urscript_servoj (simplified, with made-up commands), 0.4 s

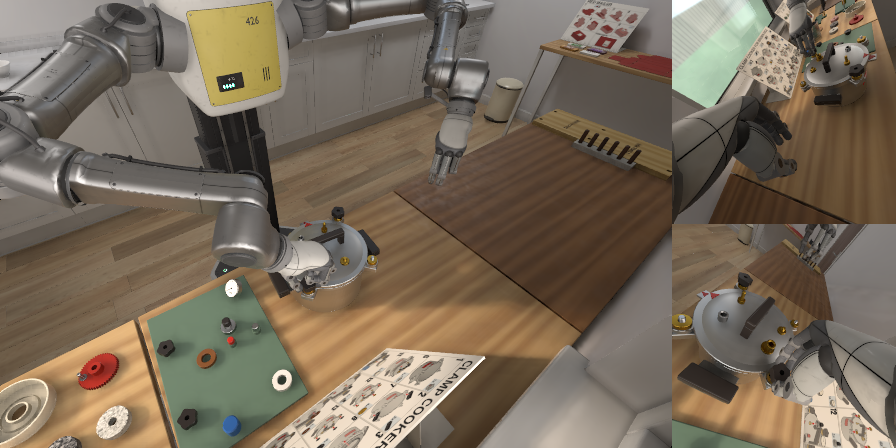R joints 69 57 -79 101 101 -44 -31, 634 -154 158, -1 -2 -100, 17 98 -2, 25, tips 15 30 134, 26 71 135, 7 70 135, -11 45 61. L joints 72 80 -83 118 90 -35 -2, 602 271 233, 0 0 -100, -57 82 0, 32, tips 15 -27 135, 26 -74 136, 7 -75 136, -11 -43 71. Torso joints 802. Base. Camera 956 -343 703, -55 44 -71, 61 79 2
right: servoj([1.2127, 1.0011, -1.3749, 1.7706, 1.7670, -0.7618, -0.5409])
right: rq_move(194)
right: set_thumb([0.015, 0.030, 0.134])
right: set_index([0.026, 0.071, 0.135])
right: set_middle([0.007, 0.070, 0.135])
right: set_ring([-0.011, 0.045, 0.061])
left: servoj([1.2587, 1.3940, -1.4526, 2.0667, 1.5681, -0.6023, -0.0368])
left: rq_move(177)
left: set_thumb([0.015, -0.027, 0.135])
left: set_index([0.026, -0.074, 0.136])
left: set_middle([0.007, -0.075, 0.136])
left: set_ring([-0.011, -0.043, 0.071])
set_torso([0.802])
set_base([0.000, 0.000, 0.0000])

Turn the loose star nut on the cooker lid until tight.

right: servoj([0.9615, 1.0083, -1.2249, 2.0057, 0.8412, -0.8730, 0.6852])
right: rq_move(231)
right: set_thumb([0.017, 0.056, 0.125])
right: set_index([0.024, 0.057, 0.131])
right: set_middle([0.007, 0.056, 0.130])
right: set_ring([-0.011, 0.046, 0.060])
left: servoj([1.2590, 1.3949, -1.4527, 2.0673, 1.5680, -0.6024, -0.0366])
left: set_thumb([0.014, -0.027, 0.134])
left: set_middle([0.007, -0.075, 0.135])
set_base([0.000, 0.000, -0.0006])
